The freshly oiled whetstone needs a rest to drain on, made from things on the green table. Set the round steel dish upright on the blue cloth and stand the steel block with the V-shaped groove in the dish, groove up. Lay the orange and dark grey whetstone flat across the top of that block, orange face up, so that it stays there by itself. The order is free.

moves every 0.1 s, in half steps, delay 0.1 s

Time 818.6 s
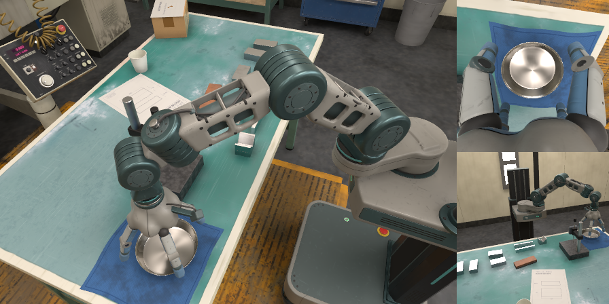C548 R457667339500600500412500453160t500407658i593500657m500593658r407500657e516581362

R531490549500496500500t500512500i488500500
R542486566500490500500t500511500i489500500m500489500r512500500e573422527
R553484578500482500500t500511500i489500500m500489500r512500500
R559482584501476497500t500511500i489500500m500489500r512500500
R557482590501472497500t500511500i489500500m500489500r512500500
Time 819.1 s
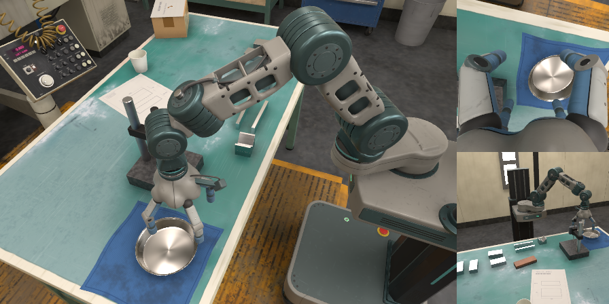C548 R469664355499600500417499445132t500425658i576500658m500576658r425500658e525569370

R556486592501472497500t500511500i489500500m500489500r511500500
R558488591501470497500t500511500i489500500m500489500r512500500
R556488592501470497500t500511500i489500500m500489500r512500500
R552490592502470499500t500511500i489500500m500489500r512500500
R551492595502472499500t500504500i490500500m500489500r505500500
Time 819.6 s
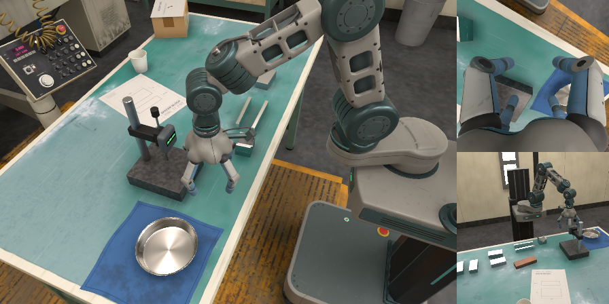C548 R486659380499600499435499424099t500442658i560500658m500561658r442500658e540559385

R549494596501472497500t500504500i495500500m500496500r505500500
R546496598501470497500t500501500i500500499r501500500
R544500599501470497500t500506499i494500499m500495499r508500499
R542506600502472499500t500501500i499500500m500499500r501500500
R541512598502476499500t500506499i490500499m500490499r509500499
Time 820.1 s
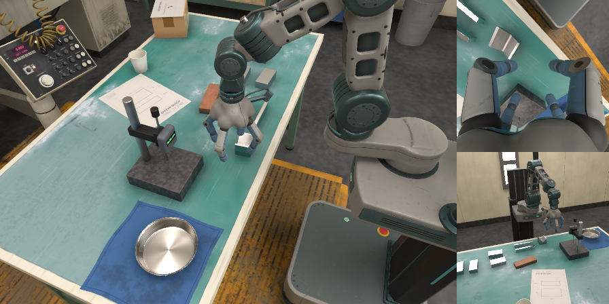C548 R500658406499600499458499409084t500449657i552500657m500553658r450500657e552555399

R538520591502482499500t500499500i500500501m500499500r498500500
R529532571502488499500i501500500
R518542550m500503500
R507540526
R500530509
